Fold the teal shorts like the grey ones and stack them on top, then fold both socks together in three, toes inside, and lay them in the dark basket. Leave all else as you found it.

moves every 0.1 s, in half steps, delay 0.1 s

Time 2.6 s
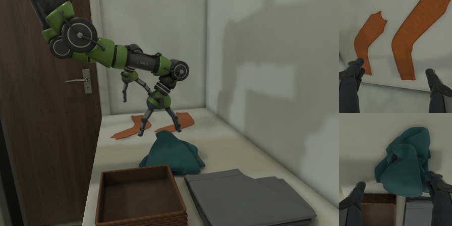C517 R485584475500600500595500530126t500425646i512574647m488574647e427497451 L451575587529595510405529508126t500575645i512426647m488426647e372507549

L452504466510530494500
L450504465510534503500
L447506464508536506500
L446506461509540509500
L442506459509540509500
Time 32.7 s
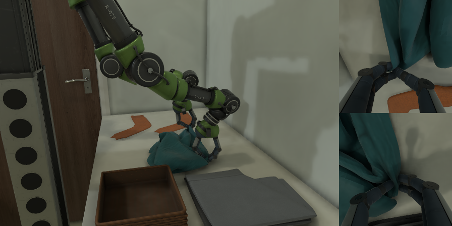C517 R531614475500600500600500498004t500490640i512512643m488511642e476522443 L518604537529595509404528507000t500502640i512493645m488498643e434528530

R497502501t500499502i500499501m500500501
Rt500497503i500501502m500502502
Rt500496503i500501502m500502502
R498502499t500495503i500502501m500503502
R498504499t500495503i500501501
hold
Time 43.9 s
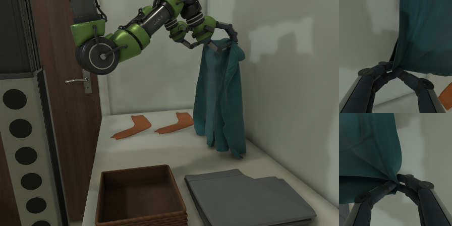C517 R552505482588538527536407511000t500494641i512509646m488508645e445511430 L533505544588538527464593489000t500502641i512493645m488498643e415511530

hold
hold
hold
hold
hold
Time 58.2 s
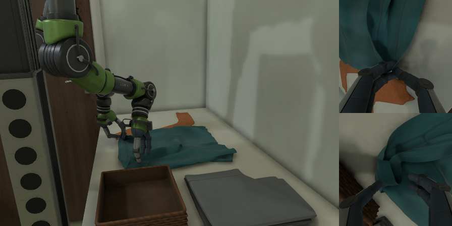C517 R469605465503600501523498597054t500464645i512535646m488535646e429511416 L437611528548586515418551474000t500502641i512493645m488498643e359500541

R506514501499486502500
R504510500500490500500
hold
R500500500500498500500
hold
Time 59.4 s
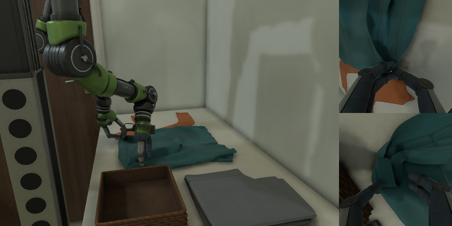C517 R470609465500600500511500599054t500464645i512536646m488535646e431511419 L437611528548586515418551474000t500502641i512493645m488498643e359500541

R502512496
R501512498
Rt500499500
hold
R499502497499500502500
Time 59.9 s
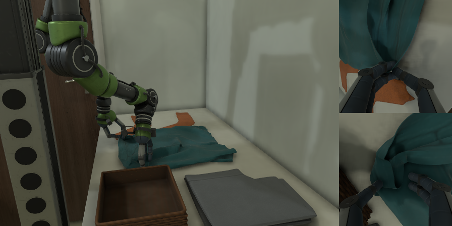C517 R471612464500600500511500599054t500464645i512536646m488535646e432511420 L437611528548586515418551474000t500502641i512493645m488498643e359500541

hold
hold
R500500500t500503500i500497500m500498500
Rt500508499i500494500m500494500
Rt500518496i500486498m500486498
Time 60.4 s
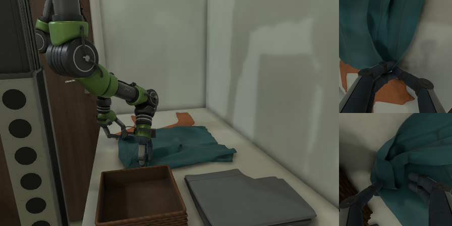C517 R471612464500600500512500599053t500464645i512535646m488535646e432512420 L437611528548586515418551474000t500502641i512493645m488498643e359500541

Rt500524493i500481496m500481496
Rt500518495
Rt500508499i500491499m500491499
Rt500500502i500498501
Rt500496503i500502502m500501502
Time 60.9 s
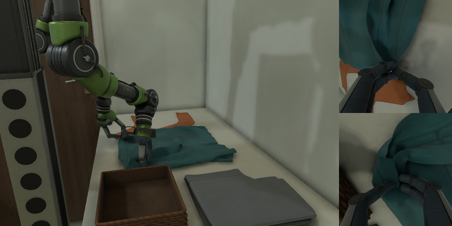C517 R471612464500600500511500599013t500486641i512516644m488516644e432512420 L437611528548586515418551474000t500502641i512493645m488498643e359500541

Rt500491503i500507502m500506502
Rt500488503i500509502m500510502
Rt500489503i500509502m500509502
Rm500506501
Rt500497501i500501500m500501500
Rt500504499i500496499m500496499
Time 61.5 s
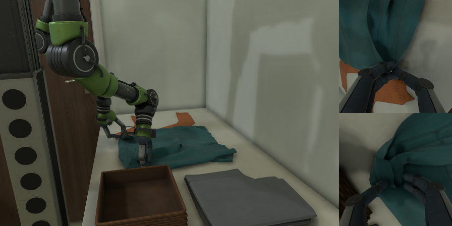C517 R471612464500600500511500599035t500473645i512526647m488526647e432512420 L437611528548586515418551474000t500502641i512493645m488498643e359500541

Rt500502500i500497500m500498500
Rt500506498i500495499m500496499
Rt500501501i500499501m500499501
Rt500503500i500498500m500498500
Rt500510497i500492498m500492498
Rt500502500i500498500m500498500
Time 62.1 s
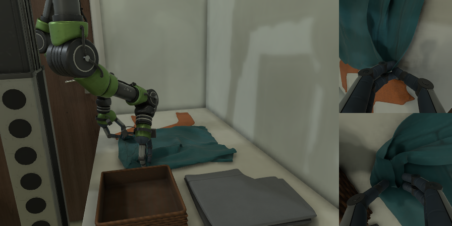C517 R471612464500600500511500599027t500478645i512522646m488522646e432512420 L437611528548586515418551474000t500502641i512493645m488498643e359500541

Rt500509497i500492498m500492498
Rt500513495i500489497m500489497
hold
Rt500514494i500488496m500488496
Rt500509497i500491497m500491497
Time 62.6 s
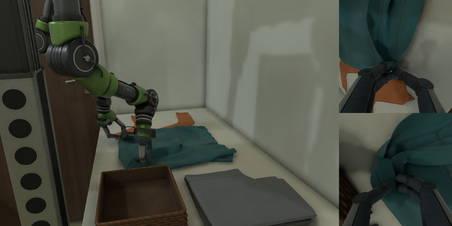C517 R471612464500600500511500599000t500494639i512509643m488509643e432512420 L437611528548586515418551474000t500502641i512493645m488498643e359500541

Rt500508498i500492498m500491498
Rt500508497i500492497m500491497
Rt500510496i500491497m500489496
Rt500511495i500490496m500488495
hold
Rt500511495i500490496m500487495
Rt500511494m500486494
Ri500489495
Rt500512493m500486493
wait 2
R498496499501504498500 L500498500
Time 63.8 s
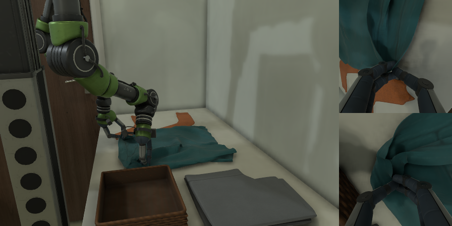C517 R471612464500600500511500599000t500498640i512503643m488506644e432512420 L437611528548586515418551474000t500502641i512493645m488498643e359500541

R497492496502508496500 L500496500
R496490495502510496500 L500494500
R494488495502512496500 L498494499
R496486495503514495500 L498492499
R496486495503514495500 L498492499
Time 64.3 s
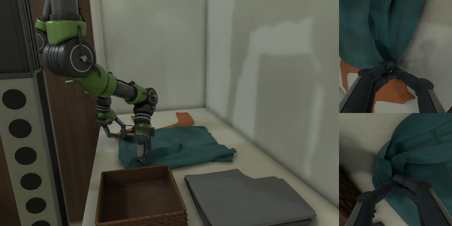C517 R470610464502600501518499598000t500498640i512503643m488506644e431511419 L437610528548586515418551474000t500502641i512493645m488498643e358500541

R494484495503516495500 L500490500501500503500
R495484493503518495500 L501490498
R493482492504520493500 L503488499
R493482492504522493500 L503488499
R491480491505524491500 L500486500
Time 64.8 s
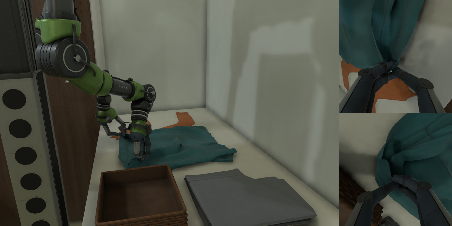C517 R469607463506600502529496596000t500498640i512503643m488506644e428511415 L437608528547587515417550474000t500502641i512493645m488498643e358500541

R491478491505526491500 L500484500
R489478486507528490500 L500482500
R489480486510532489500 L500482500
R490480484514534487500 L500482500501500498500
R490480484516536486500 L500482500
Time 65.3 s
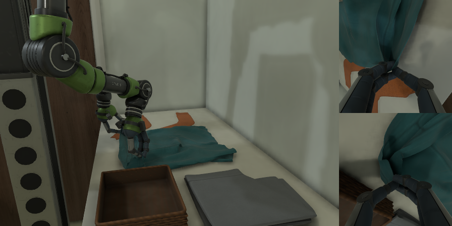C517 R467602460515599505550488586000t500498640i512503643m488506644e423510408 L437604528547587515417550474000t500502641i512493645m488498643e356499541

R489482483519538485500 L500480500
R489482481518538487500 L502480501501500498500
R489484481518536487500 L503480499
R490484479516534486500 L502482501
R489486481515532488500 L502482501501500498500
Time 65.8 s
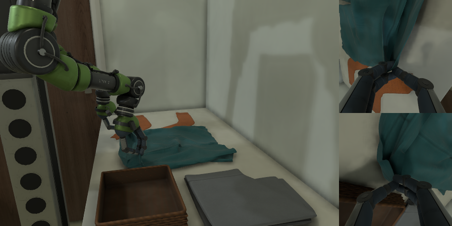C517 R465598456528595512569471566000t500498640i512503643m488506644e415506398 L437600528549586515418551475000t500502641i512493645m488498643e354498542

R491488482515530488500 L502482501
R493490483514528489500 L502484501
R493492483513526489500 L502484501501500498500
R494492486512524490500 L502486501
R495492488511520492500 L503488499
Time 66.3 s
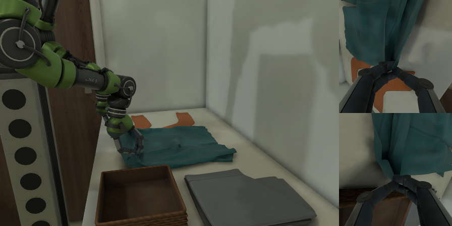C517 R464595452540590514579458545000t500498640i512503643m488506644e409502390 L438596528549586516418552475000t500502641i512493645m488498643e353497543

R497494489510518494500 L503490499
R495496488507516495500 L500490500
R497496489507514495500 L500490500
R496496491505512494500 L500492500
R498496495505508496500 L500494500499500497500
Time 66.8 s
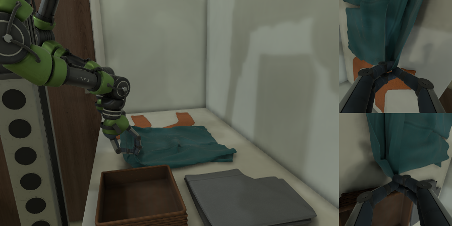C517 R463594450546587515582452532000t500498640i512503643m488506644e406499386 L438594528550585516418552475000t500502641i512493645m488498643e352496543

R499498497
hold
hold
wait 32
R501498498 L501498503
R502498496 L500498504
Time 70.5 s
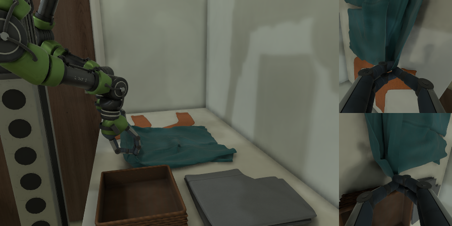C517 R463594449548587515582450529000t500498640i512503643m488506644e405498384 L438594528551585516419553475000t500502641i512493645m488498643e351496543

R501496494 L499496506
R501496494 L496496507
R502494492 L496494507
R502496492 L496494507
R502496492 L499494506
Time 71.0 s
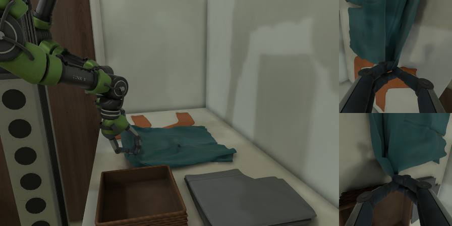C517 R463593448548587515582450529000t500498640i512503643m488506644e404497385 L438593530551585516419553475000t500502641i512493645m488498643e350495541

R503496495 L499496506
R503494495 L499496506
R503494495 L499496506
R504496493 L499494506
R504496493 L498494508
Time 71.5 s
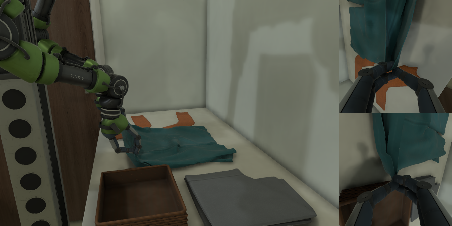C517 R464592447548587515582450529000t500498640i512503643m488506644e401496386 L437592531551585516419553475000t500502641i512493645m488498643e348495538

R502496492 L496496507
R501494494 L496496507
R501496494 L498496508
R503496495 L498496508
R502496492 L498496508
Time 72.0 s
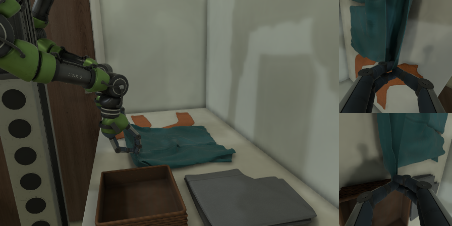C517 R464591445548587515582450529000t500498640i512503643m488506644e398496387 L437591533551585516419553475000t500502641i512493645m488498643e347494534

R502496492 L497496505
R502496492 L498494508
R504494493 L498494508
R504494493 L498494508
R500500500 L500500500
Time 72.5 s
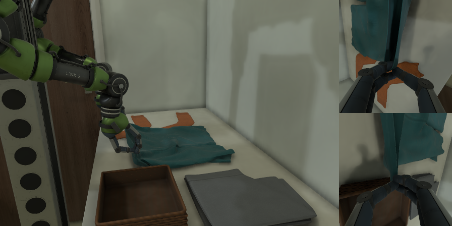C517 R465590444548587515582450529000t500498640i512503643m488506644e396495388 L436590534551585516419553475000t500502641i512493645m488498643e346494530

hold
hold
hold
hold
hold
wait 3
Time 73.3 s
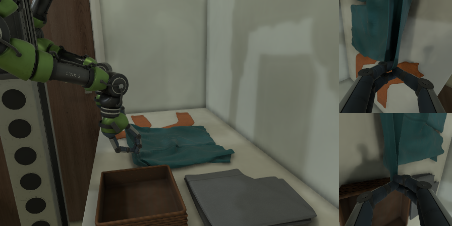C517 R465590444548587515582450529000t500498640i512503643m488506644e396495388 L436590534551585516419553475000t500502641i512493645m488498643e346494531

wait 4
R496504498501502498500 L496504500500498500500
R492508498502502496500 L491508500501498498500
R487510498503502495500 L487512500
R486512497503502495500 L485514499500498496500
R483516498504502493500 L482520500501498494500
R479522498505502491500 L479524498499496493500
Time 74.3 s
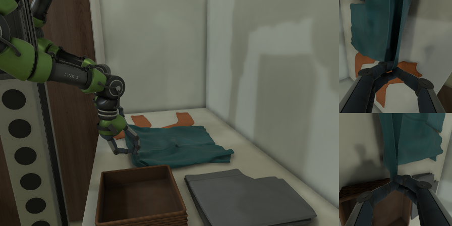C517 R463592444550585515581447527000t500498640i512503643m488506644e398494384 L435592534552584516420554474000t500502641i512493645m488498643e345493532

R477526497505504491500 L476528499499496493500
R477528497505504491500 L476530499
R479532498502502496500 L478534500
R479534498 L478536500
R480536499500500504500 L480538499499500502500
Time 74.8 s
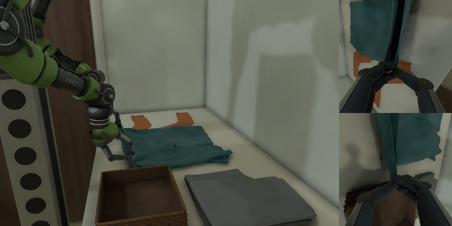C517 R458597444556581517578442524000t500498640i512503643m488506644e412493373 L430598533555582518423557473000t500502641i512493645m488498643e344491536

R480536499 L480538499498500504500
R482536500500500504500 L484536501
R486532502498500504500 L485532499498500504500
R488528501 L489528499498500504500
R491526500498500504500 L491524500
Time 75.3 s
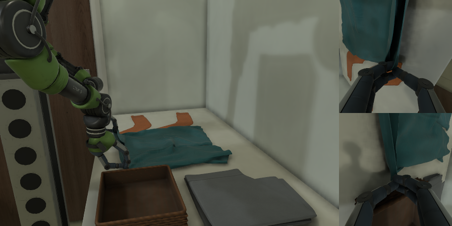C517 R454605444554583517579444524000t500498640i512503643m488506644e421495373 L426606533554583517422556472000t500502641i512493645m488498643e346493537

R493522501 L493522501498498504500
R496518500498500504500 L494516499
R497510501 L496512500501500503500
hold
hold
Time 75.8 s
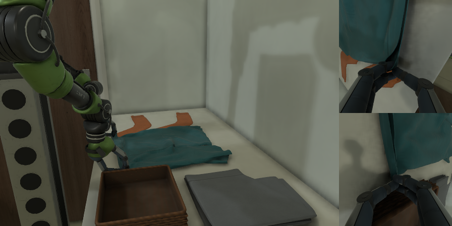C517 R453609444552584516580445525000t500498640i512503643m488506644e424497375 L425610533552584517421554471000t500502641i512493645m488498643e348494536

hold
hold
L499500497t500488493i500514493m500510495
L501498494t500498499i500506497m500501499
R500500500 L501498494t500512504i500494501m500489503
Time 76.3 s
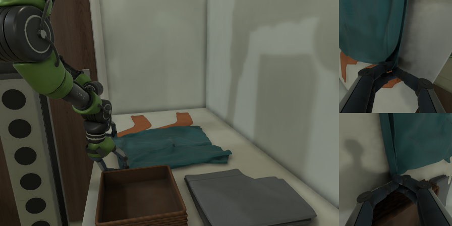C517 R453609444552584516580446525000t500498640i512503643m488506644e423497376 L425610533551584517421554472000t500502641i512493645m488498644e348495537

L501498494t500513505i500493502m500489503
L498496495t500521505i500486502m500485503
L494494495t500510502i500491501m500493501
L488492492t500509500i500491500m500491500
L484488492t500503500i500496500
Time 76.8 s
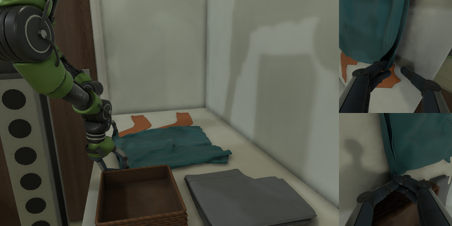C517 R453609444552584516580446525000t500498640i512503643m488506644e423497375 L424610532551584517421554472020t500520646i512482647m488484647e350494547

L480482492496500503500
L478476491495500506500t500502500i500498500m500497500
L482466491495500511500
L487460491494498512500t500504500i500496499m500496500
L498454495491494513500i500496499
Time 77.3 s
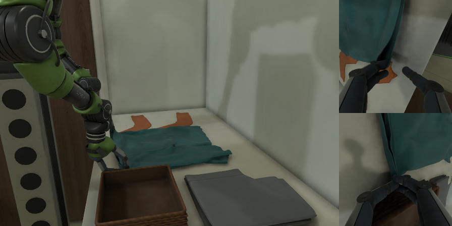C517 R453609444552584516580446525000t500498640i512503643m488506644e423497375 L420605530548587515418550471029t500523645i512477647m488478646e353492561

L505454498489490512500
L517452502489486512500t500504500i500495500m500496500
L531452505489480512500
L534460508490482511500
L525476508493488505500
